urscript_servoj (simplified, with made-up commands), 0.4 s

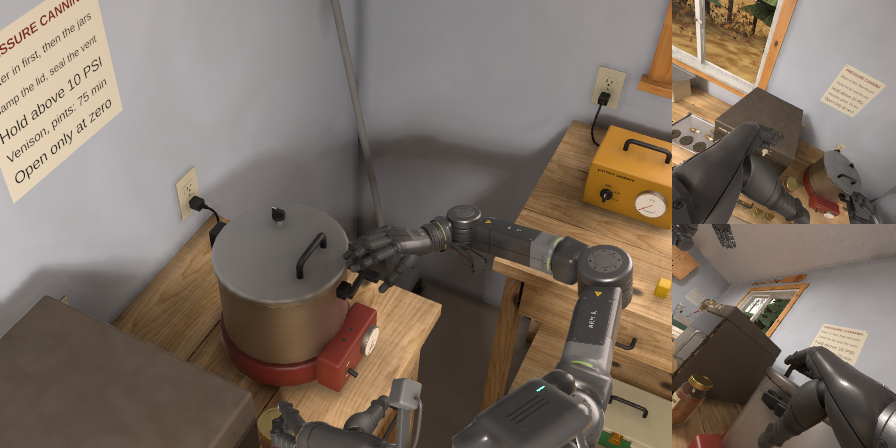R joints 92 87 -103 80 13 65 76, 462 -412 256, 47 69 -55, 32 45 84, 96, tips 15 -12 123, 21 106 124, 4 106 125, -13 107 122, -28 104 102. L joints 151 41 -62 106 106 -101 133, 257 95 640, 38 -76 -53, -85 -51 11, 96, tips 15 12 123, 21 -106 124, 4 -106 125, -13 -107 122, -28 -104 102. Torso joints 336. Camera -27 589 1518, 35 -62 -71, -88 -48 -1
right: servoj([1.6062, 1.5186, -1.7959, 1.3881, 0.2185, 1.1292, 1.3206])
right: rq_move(0)
right: set_thumb([0.015, -0.012, 0.123])
right: set_index([0.021, 0.106, 0.124])
right: set_middle([0.004, 0.106, 0.125])
right: set_ring([-0.013, 0.107, 0.122])
right: set_little([-0.028, 0.104, 0.102])
left: servoj([2.6311, 0.7124, -1.0793, 1.8418, 1.8415, -1.7679, 2.3268])
left: rq_move(0)
left: set_thumb([0.015, 0.012, 0.123])
left: set_index([0.021, -0.106, 0.124])
left: set_middle([0.004, -0.106, 0.125])
left: set_ring([-0.013, -0.107, 0.122])
left: set_little([-0.028, -0.104, 0.102])
set_torso([0.336])

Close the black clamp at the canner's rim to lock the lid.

right: servoj([1.6399, 1.4279, -1.7572, 1.2845, 0.1977, 1.2157, 1.3953])
right: set_index([0.021, 0.105, 0.124])
right: set_little([-0.028, 0.104, 0.103])
left: servoj([2.6328, 0.7173, -1.0765, 1.8442, 1.8451, -1.7701, 2.3268])
